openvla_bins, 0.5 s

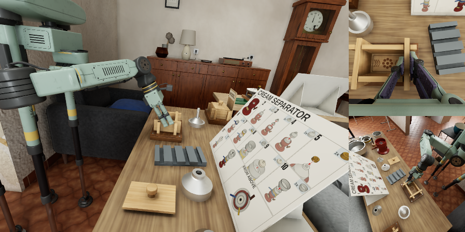R -29 21 725, 43 85 32, -4 37 -93, 11. Base. Camera 368, 10 -93 -37

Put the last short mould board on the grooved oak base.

128 131 129 128 128 128 56 128 128 128
